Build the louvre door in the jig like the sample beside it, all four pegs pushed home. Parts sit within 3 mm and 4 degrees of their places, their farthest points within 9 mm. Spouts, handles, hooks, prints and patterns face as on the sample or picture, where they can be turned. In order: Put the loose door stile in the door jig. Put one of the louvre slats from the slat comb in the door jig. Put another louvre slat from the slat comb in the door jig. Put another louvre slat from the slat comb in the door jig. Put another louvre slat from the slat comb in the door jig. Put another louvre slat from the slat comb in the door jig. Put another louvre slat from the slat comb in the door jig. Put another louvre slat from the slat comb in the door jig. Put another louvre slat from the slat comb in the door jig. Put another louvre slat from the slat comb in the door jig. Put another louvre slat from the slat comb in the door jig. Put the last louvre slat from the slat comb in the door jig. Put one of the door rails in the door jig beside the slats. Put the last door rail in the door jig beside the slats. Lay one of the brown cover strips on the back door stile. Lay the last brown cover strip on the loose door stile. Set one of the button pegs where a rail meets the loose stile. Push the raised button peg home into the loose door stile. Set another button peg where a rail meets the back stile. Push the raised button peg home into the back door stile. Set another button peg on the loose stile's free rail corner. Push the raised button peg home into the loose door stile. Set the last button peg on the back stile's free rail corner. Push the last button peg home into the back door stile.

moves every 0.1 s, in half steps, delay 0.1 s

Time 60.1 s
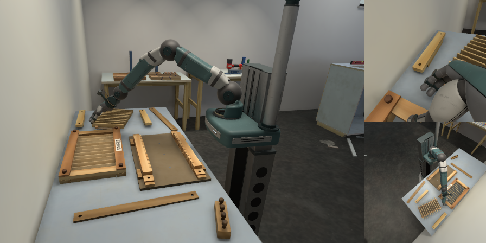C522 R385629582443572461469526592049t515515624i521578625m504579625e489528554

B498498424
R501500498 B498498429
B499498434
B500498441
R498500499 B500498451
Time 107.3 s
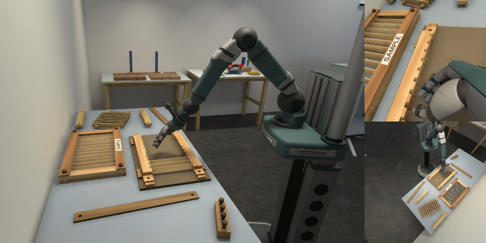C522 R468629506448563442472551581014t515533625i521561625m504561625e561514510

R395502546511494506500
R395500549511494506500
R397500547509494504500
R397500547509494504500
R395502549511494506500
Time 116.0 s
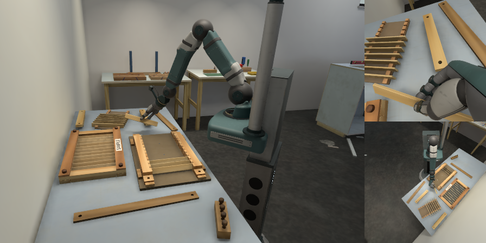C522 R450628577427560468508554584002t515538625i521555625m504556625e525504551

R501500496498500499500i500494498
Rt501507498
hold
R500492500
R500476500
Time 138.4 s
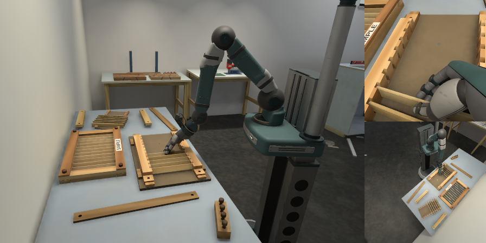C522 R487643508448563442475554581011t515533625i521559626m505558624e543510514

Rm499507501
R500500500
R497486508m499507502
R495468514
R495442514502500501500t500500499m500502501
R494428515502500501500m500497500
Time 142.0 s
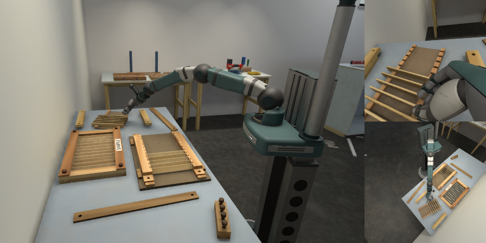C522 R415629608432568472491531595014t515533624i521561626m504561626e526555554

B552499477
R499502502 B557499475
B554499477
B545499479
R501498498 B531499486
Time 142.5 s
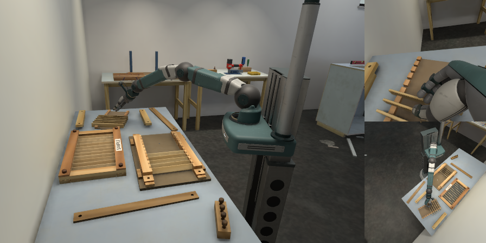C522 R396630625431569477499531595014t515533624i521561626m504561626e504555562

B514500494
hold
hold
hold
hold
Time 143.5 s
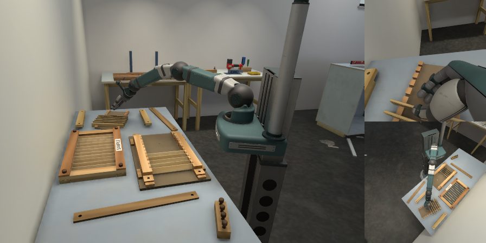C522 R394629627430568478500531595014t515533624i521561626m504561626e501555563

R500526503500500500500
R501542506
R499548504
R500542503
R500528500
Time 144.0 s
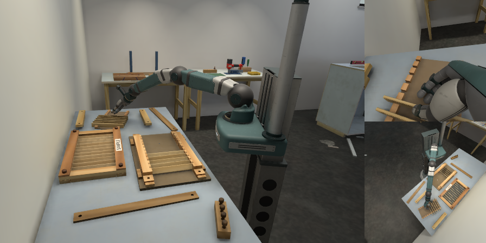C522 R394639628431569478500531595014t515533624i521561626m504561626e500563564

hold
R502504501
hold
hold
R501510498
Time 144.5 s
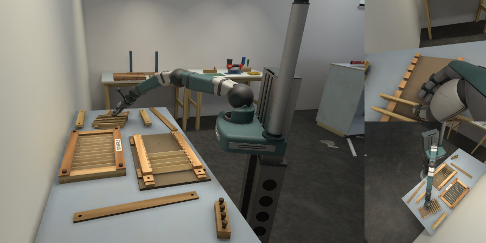C522 R394640628431568478500531595014t515533624i521561626m504561626e500564564

R501522498
R501526498
R500520500
R500512500
R500506500
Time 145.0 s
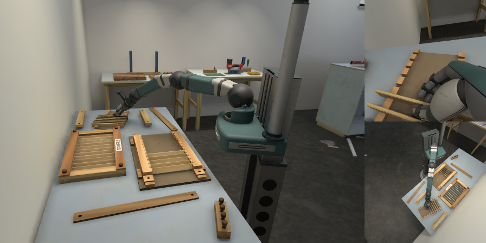C522 R395645628430568478500530595013t515533624i521561626m504560625e500567564

hold
hold
Rt500504501i500494500m500496501
hold
Rt500504500i500493499m500495500
Rt500506500i500493500m500495500
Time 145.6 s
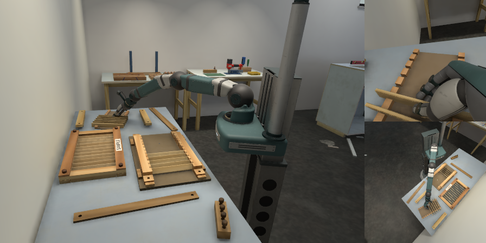C522 R395645628430568478500530595005t515535625i521555626m504556626e500568564

Rt500503499i500498499m500499499
Rt500507498i499497498m500498499
Rt501511496i499495497m500497498
Rt501512496i499494497
R500500497500500500500i500493497m500496498
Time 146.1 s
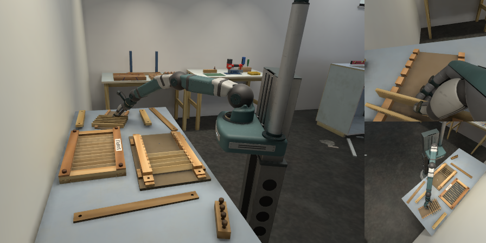C522 R395645628430568478500530595002t515538624i521554625m504556625e500568564

R500490500
R500474503m500495498
R500452503t501509497i499494498m500496498
R503438500t501507498i499495499m500496499
R516432489m500497499
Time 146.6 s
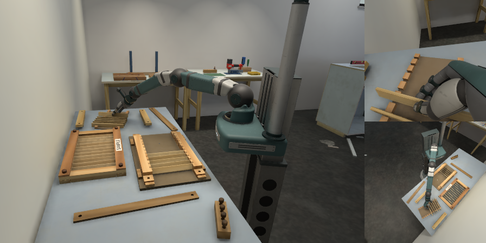C522 R395635628430568478500530595002t516538624i521554626m504555625e500561564

R534438475497502500500t500507498
R560460458494504501500i500494497
R580484445493506500500t500509497i500493497
R592498439493508500500t500510497m500496498
R594500436493508500500t500511496i499493497
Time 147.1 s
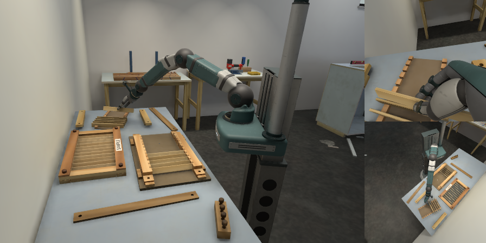C522 R411628618429567479504534594002t515538624i522554625m504555625e507534559

R592500435491508498500
R592502435491508498500m501496498
R591502436493508500500
R591502436493506500500
R591500436493508500500
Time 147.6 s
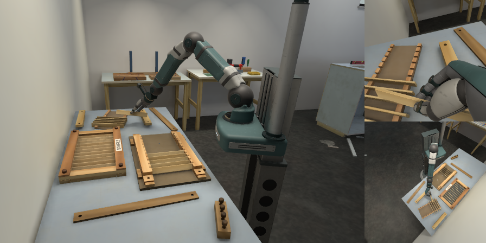C522 R437628600427565479510540591002t515538624i521554625m504555625e517516553

R591500436493508500500
R591502436493508500500
R590502435493508500500
R590502435493508500500
R590500438493508500500
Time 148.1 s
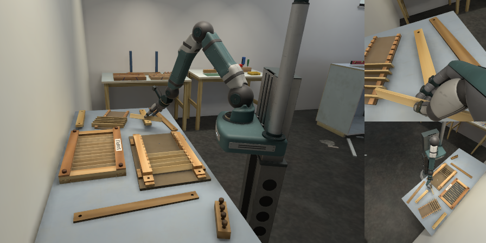C522 R458628586425563481516546588002t515538624i521554625m504555625e526505546

R585500441493508500500
R574500448493506500500
R553502460496504499500
R534502475497502500500
R515502486497502500500t500507498i500494498m500497498
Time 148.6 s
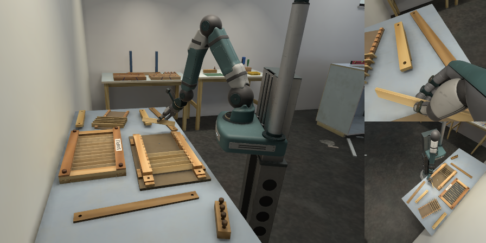C522 R476628574424562482520549585002t515538624i521554625m504555625e532499542

hold
Rm500497499
hold
B500500501
B497500508
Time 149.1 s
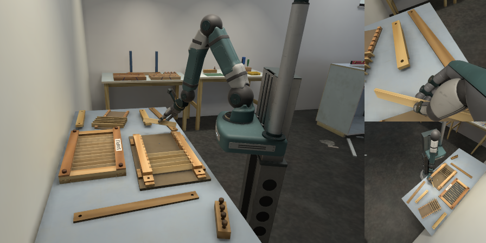C522 R476628574424562482521550584002t515537624i522554625m504555625e533499542

B493500521
B487500537
R501498498 B482499551
B478499563
B475498572
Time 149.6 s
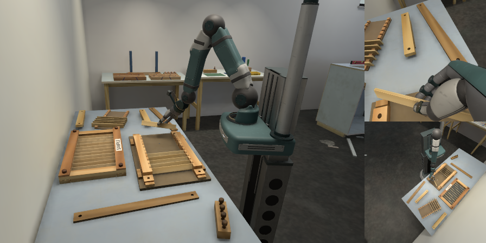C522 R475628555428562470507550586002t515537624i522554625m504555625e536499534

B473498576
R501500498 B472498578
B473498575
B475498571
B478498563
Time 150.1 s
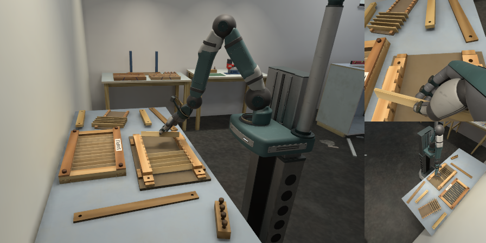C522 R481628528437562453486550585002t515537624i522554625m504555625e546499521

R499500502 B482499551
B487499537
B492499521
hold
R499500502
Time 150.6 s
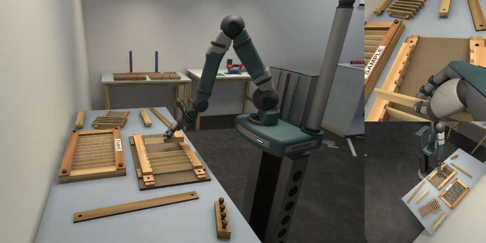C522 R486628516443562446476550583002t515537624i522554625m504555625e551499517

hold
hold
hold
R496504509501500498500 B500500500
R491510518501502496500
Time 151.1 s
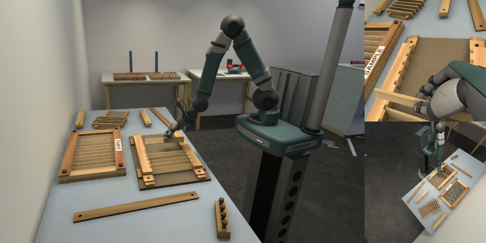C522 R485628517443563447476550583002t515537624i522554625m504555625e551499517

R488520526502502494500
R487524523502502494500
R493524512501502496500t501507498m500496498
R500518500
R502510497
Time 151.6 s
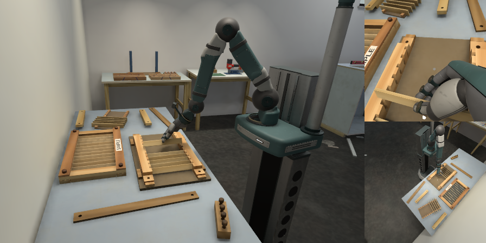C522 R483634521445565448479550584002t516537624i522554625m504555625e546503519

hold
R500500500500500500500
hold
hold
R503502500501502506500
R504504498500502513500
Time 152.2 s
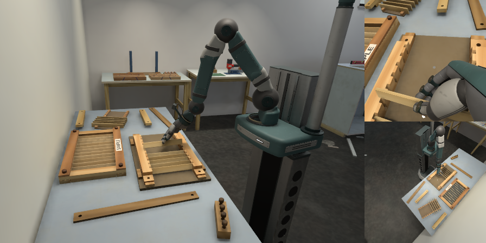C522 R484635520443564448479550584002t516537624i522554625m504555625e545503519

R505508496
R506512495
R505514494500498497500
R503514492
R500518490499498494500
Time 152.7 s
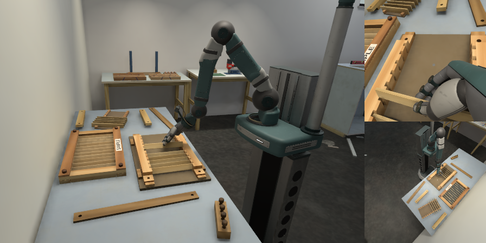C522 R485638519443563447477549584002t516537624i522554625m504555625e542506519

R502524487499498494500
R502526484498498496500
R504526485
R502518491498500499500
hold
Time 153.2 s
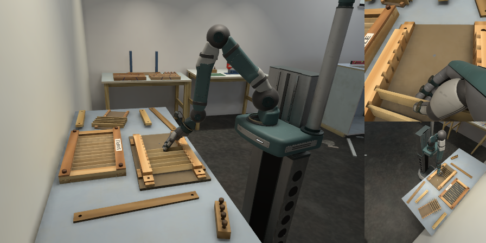C522 R485643516445564446478551583002t516537624i522554625m504554625e537510518

hold
Rt500506499i499496499m500498499
Rt500502500i500499500m500499500
Rt500499500i500501500m500501500
Rt500497500i500503500m500503500
Rt500496500i500505500m500505500
Rm500505500
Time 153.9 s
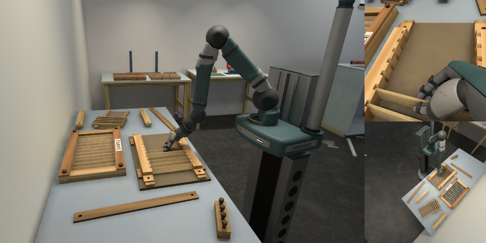C522 R485643516445564446478551583006t516535625i522556625m504555625e537510518

hold
Rm500505501
Rt500500499m500506501
Rm500506502
R500498500m499506502
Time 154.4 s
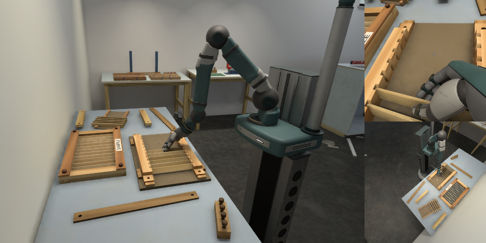C522 R485643516445564446478551583011t516533624i522559626m505558624e537510518

R498486506m499506502
R495470514503500500500m499506502
R495446514i500501500m500501501
R490430513m500498500
R464444521503500502500
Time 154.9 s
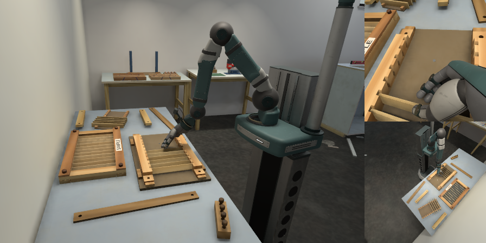C522 R485635518445564447478550584014t516533624i522560626m504563626e547502518

R433468535505502504500
R411488545505502504500
R404496550505502504500
R404500550505500504500i499500500
R403500552506500505500
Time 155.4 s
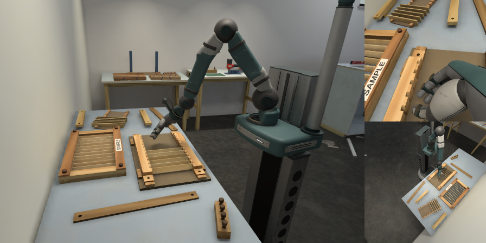C522 R466629528443565450477546586014t516533624i522560626m504561626e543506522

R403500552506500505500
R404500553505500504500
R404500553505500504500
R403502552506500505500
R403502552506498505500
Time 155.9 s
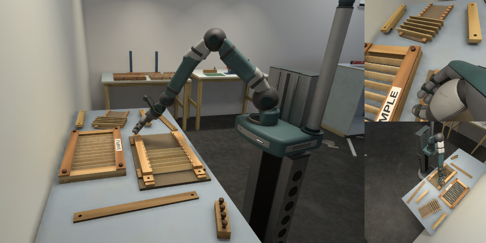C522 R441629540441566453476542588014t516533624i521560626m504561626e533517527

R404500553506498505500
R404500553506498505500
R404500553506498505500
R404500553508498503500
R404500553508498503500
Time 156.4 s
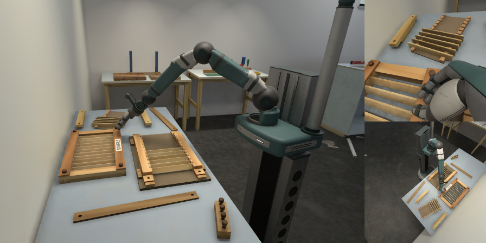C522 R413629555440567455473535590014t516533624i521560626m504561626e523533533

R410500549505498504500
R420500542505498504500
R443500532
R464500521502500504500
R484500511
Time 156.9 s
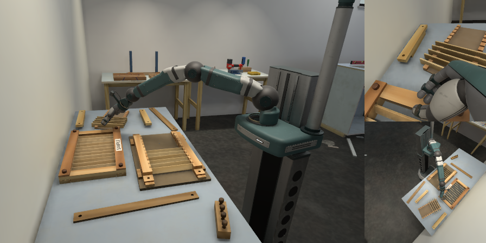C522 R395629564440568457471531590014t516533624i521560626m504561626e516554536

R495500504
hold
hold
B501500499
B506500490
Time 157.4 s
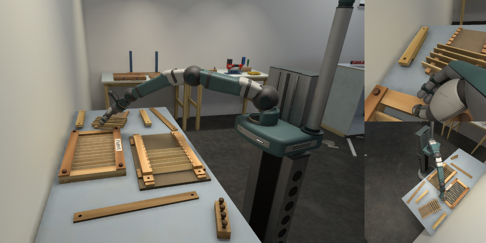C522 R395629564439567457471531590014t516533624i521560626m504561626e516555536

B515500474
R498502503 B526499455
R498504503 B535498441
B540498434
R502500501 B540498435
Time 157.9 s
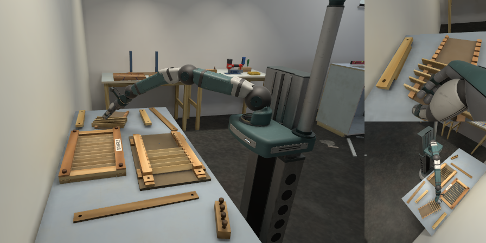C522 R392629594433567468486531594014t516533624i521560626m504561626e508555546

R502500501500500500500 B536498440
B529499450
R500498500 B519499468
R500498497 B508500486
R501498496
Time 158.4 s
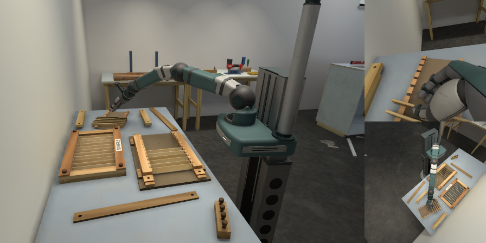C522 R394630621429567478500531595014t516533624i521560626m504561626e501555557

hold
hold
hold
hold
R500502500
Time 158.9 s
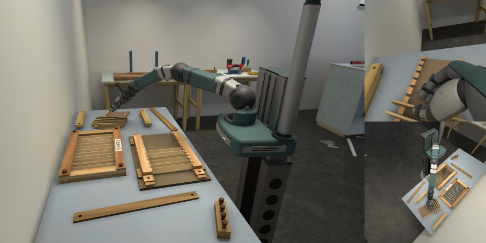C522 R394629620429567478500531595014t516533624i521560626m504561626e501555557

R502512501
R502526504
R504538505
R504544505
R503540502
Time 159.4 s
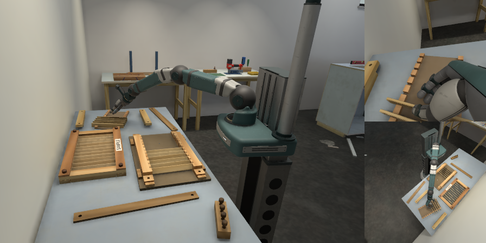C522 R395638621429567478500531595014t516533624i521560626m504561626e501560557

R502528501
R500514500
hold
hold
hold
R502510501500498497500
